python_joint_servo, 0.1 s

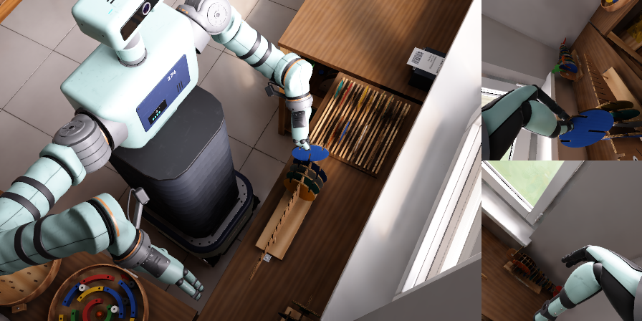R joints 119 100 -76 111 -112 102 -172, 430 -333 1279, 0 0 -100, 100 0 0, 81, tips 13 -10 103, 18 89 104, 3 90 105. L joints 37 22 -9 132 90 -134 33, 436 126 1032, 30 12 -95, -51 86 -6, 0, tips 13 -32 105, 14 -45 106, 6 -37 59. Torso joints 271. Base. Camera 649 -350 2091, -28 30 -91, 81 58 -7
right.servo_j([2.079, 1.742, -1.326, 1.934, -1.963, 1.773, -3.007])
right.gripper.move(0.081)
right.move_thumb(0.013, -0.010, 0.103)
right.move_index(0.018, 0.089, 0.104)
right.move_middle(0.003, 0.090, 0.105)
left.servo_j([0.648, 0.383, -0.160, 2.299, 1.571, -2.332, 0.580])
left.gripper.move(0.000)
left.move_thumb(0.013, -0.032, 0.105)
left.move_index(0.014, -0.045, 0.106)
left.move_middle(0.006, -0.037, 0.059)
torso.move(0.271)
base.move(0.000, 0.000, 0.000)

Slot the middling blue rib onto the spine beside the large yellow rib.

left.servo_j([0.663, 0.314, -0.155, 2.241, 1.606, -2.301, 0.412])
left.move_thumb(0.014, -0.035, 0.104)
left.move_index(0.014, -0.041, 0.105)
